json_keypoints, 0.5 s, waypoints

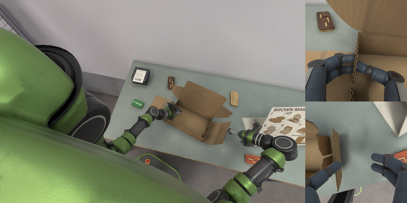R 493 -261 146, 26 11 -96, 5 -99 -10, 59, tips 0 -39 137, 12 38 138, -12 38 138. L 529 126 38, 81 -4 -58, -2 -100 4, 0, tips 0 4 126, 12 -9 132, -12 -10 129. Base. Camera 84 34 926, 39 25 -89, 53 -85 0
{"right": {"points": [462.4, -274.5, 261.1, 491.3, -221.6, 150.0, 495.6, -300.5, 141.9], "thumb": [0.0, -38.6, 136.9], "index": [11.5, 38.1, 138.4], "middle": [-11.5, 37.7, 138.3]}, "left": {"points": [431.2, 130.5, 107.1, 528.7, 116.0, 37.9, 529.1, 136.0, 37.1], "thumb": [0.0, 4.3, 126.3], "index": [11.5, -9.1, 131.7], "middle": [-11.5, -10.5, 129.1]}, "base": [0.0, 0.0, 0.000]}

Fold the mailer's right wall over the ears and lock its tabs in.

{"right": {"points": [469.5, -277.6, 197.9, 491.1, -189.1, 110.0, 501.8, -261.2, 76.7], "thumb": [0.0, -38.2, 137.1], "index": [11.5, 38.1, 138.3], "middle": [-11.5, 37.8, 138.2]}, "left": {"points": [427.7, 129.9, 95.6, 527.1, 114.2, 29.5, 527.6, 134.2, 28.6], "thumb": [0.0, -11.1, 114.8], "index": [11.5, 7.7, 120.5], "middle": [-11.5, 5.4, 120.6]}, "base": [0.0, -0.1, -0.001]}
